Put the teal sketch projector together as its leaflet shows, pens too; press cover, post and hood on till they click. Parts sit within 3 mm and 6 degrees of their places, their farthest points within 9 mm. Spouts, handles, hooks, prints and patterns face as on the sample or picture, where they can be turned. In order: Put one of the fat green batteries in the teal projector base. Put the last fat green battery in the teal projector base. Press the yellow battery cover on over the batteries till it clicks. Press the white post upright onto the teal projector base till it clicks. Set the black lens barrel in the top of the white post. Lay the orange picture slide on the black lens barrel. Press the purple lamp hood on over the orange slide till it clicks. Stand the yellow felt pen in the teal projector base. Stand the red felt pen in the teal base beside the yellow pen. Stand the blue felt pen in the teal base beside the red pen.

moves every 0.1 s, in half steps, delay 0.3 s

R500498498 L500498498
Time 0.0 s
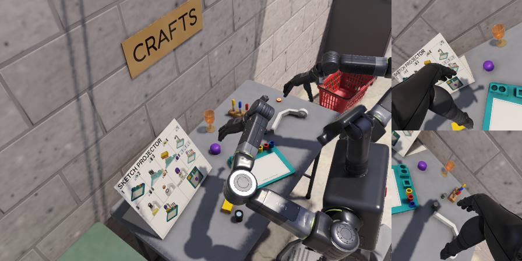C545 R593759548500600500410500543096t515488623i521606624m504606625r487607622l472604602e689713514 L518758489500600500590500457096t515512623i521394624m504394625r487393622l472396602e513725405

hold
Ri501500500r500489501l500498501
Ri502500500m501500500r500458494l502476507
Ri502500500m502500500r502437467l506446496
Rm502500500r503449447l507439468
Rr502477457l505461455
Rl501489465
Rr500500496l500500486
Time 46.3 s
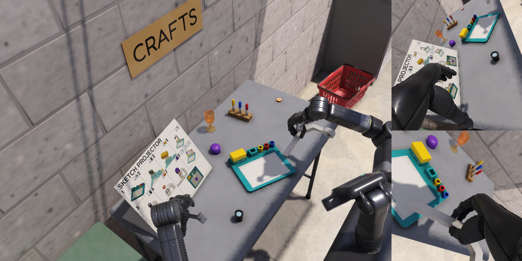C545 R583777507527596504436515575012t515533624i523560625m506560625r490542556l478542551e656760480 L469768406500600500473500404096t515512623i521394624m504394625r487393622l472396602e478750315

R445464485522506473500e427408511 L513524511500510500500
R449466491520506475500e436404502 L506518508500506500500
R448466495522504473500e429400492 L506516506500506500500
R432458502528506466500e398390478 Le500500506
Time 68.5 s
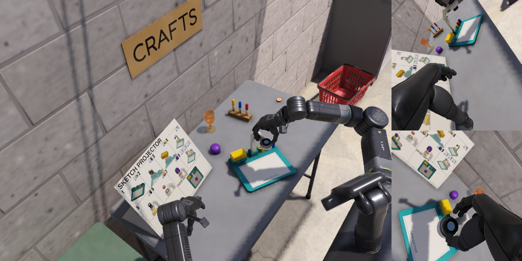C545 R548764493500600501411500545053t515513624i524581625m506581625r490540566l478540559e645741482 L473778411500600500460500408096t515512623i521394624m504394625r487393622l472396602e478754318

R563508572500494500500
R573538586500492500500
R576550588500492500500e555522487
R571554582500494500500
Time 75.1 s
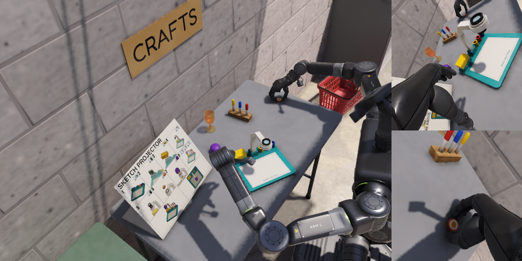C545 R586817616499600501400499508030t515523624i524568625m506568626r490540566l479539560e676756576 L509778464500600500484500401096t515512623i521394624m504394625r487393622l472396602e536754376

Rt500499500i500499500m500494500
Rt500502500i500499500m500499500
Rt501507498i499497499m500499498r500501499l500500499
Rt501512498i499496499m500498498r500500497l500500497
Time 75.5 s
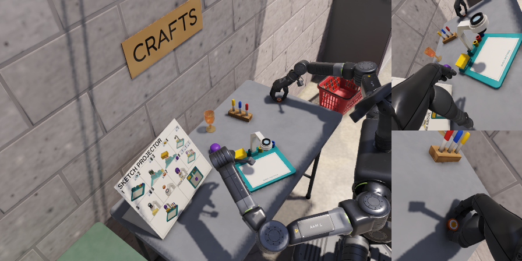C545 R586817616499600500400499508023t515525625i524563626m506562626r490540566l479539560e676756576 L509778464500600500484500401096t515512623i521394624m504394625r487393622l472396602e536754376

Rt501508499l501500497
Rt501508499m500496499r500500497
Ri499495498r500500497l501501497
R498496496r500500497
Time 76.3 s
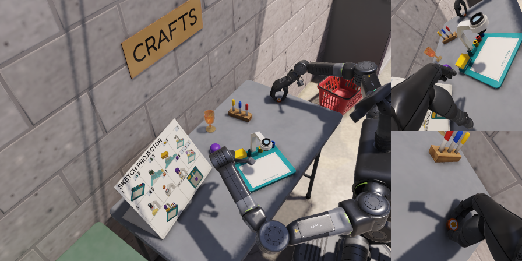C545 R586817615500600500400499508022t515526625i524563625m506561625r490540561l479540555e676756576 L509778464500600500484500401096t515512623i521394624m504394625r487393622l472396602e536754376

Rt501510498
R502486498r499501499l500501499
R500466498
R495442482500502500500r500501499l500501499
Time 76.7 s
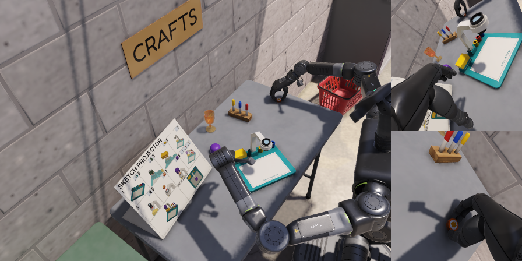C545 R586817615499600500400499508021t514526625i524563625m506562625r491540558l479540552e676756576 L509778464500600500484500401096t515512623i521394624m504394625r487393622l472396602e536754376

R489424457
R482418431500502500500
R474418411500504500500t501511497r499501499
R470422400t501512497i499494499m499495498e508484500
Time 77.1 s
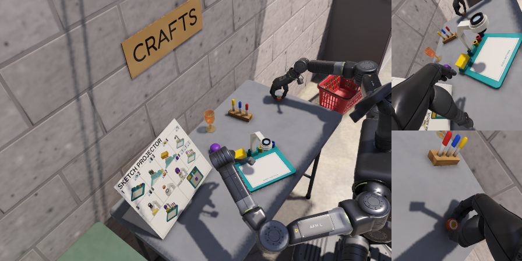C545 R585810613500600500400499509021t514526625i524563625m506562625r490541557l478541552e678754575 L509778464500600500484500401096t515512623i521394624m504394625r487393622l472396602e536754376

R469426394500504500500r499501499e500484500
R469428394500504500500t501511497e490486503
R469430394500504500500e476486505
R469430392498504500500
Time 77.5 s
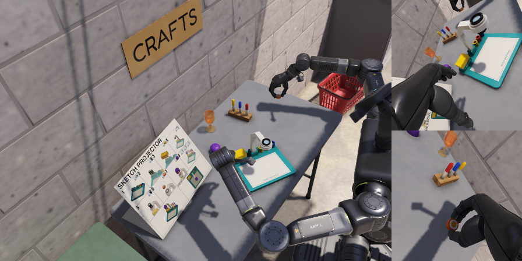C545 R580795596499600501401499511021t515527624i524563625m506562625r490542556l478541551e680751575 L509778464500600500484500401096t515512623i521394624m504394625r487393622l472396602e536754376

R469430392498504500500
R469428392500504500500
R469428392500504500500
R467430392
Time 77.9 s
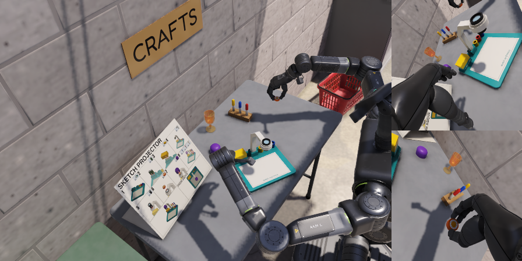C545 R574781575499600501401499514021t515527624i523563626m506562625r489542556l478541551e674748576 L509778464500600500484500401096t515512623i521394624m504394625r487393622l472396602e536754376

R467430394500504500500
R469430392500504500500e417454493
R471430394500504500500e413450485
R471430392e411444479
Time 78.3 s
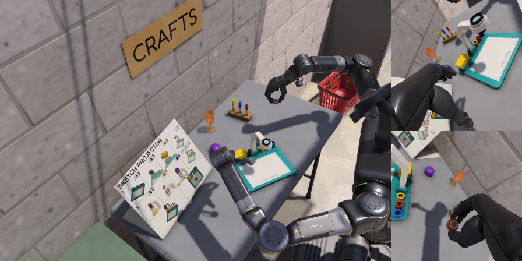C545 R568768555499600501401499516021t515527624i523563626m506562625r489542556l478541551e660743577 L509778464500600500484500401096t515512623i521394624m504394625r487393622l472396602e536754376

R469430392500504500500e408442470
R467428392e407436460
R469430394500504500500e413434451
R469430392498504502500
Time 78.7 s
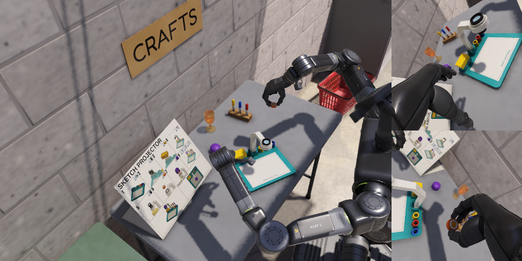C545 R562754534499600501402499519021t515527624i523563626m506562625r489542556l478541551e643732573 L509778464500600500484500401096t515512623i521394624m504394625r487393622l472396602e536754376

R471436394500504502500
R472456398500504500500
R474486405
R477526423500502500500
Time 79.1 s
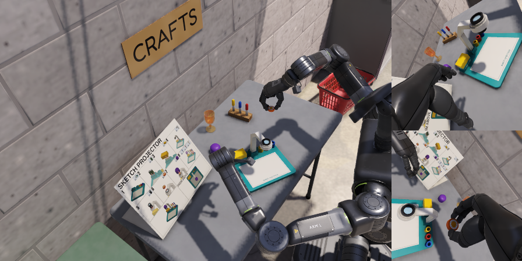C545 R555741513499600501402499522021t515527624i523563626m506562625r489542556l478541551e626719562 L509778464500600500484500401096t515512623i521394624m504394625r487393622l472396602e536754376

R485564447500502502500
R492588466e474526494
R499594484
R502580494
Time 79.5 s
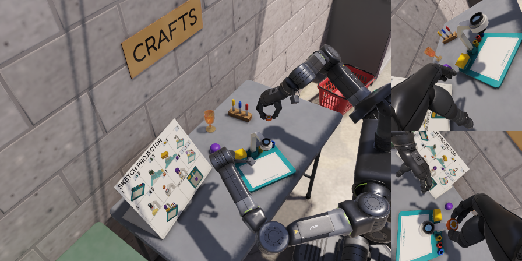C545 R549741495499600502403499524021t515527624i523563626m506562625r489542556l478541551e615716552 L509778464500600500484500401096t515512623i521394624m504394625r487393622l472396602e536754376

R504560498
R502536500
R502518500
Rt500510498r500501500
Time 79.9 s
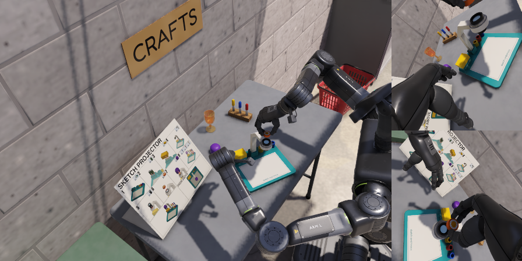C545 R549758492498600501403498524021t515527624i523563626m506562625r489542556l478541551e612723554 L509778464500600500484500401096t515512623i521394624m504394625r487393622l472396602e536754376

hold
hold
hold
R502498502
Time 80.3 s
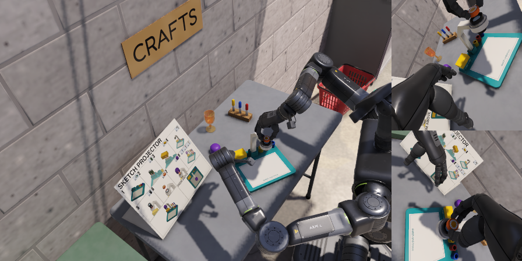C545 R548762492498600501403498524021t514527624i523563626m506562625r490543556l478541551e612724554 L509778464500600500484500401096t515512623i521394624m504394625r487393622l472396602e536754376

R504498504
hold
hold
Rt501511497m501496499
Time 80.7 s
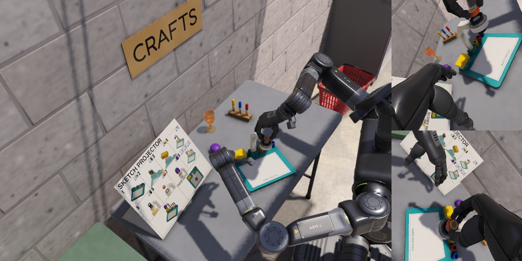C545 R549762492498600501403498524021t514526624i523563626m506562625r490543556l478541551e612724554 L509778464500600500484500401096t515512623i521394624m504394625r487393622l472396602e536754376

hold
hold
R502500502498504500500
R502504504
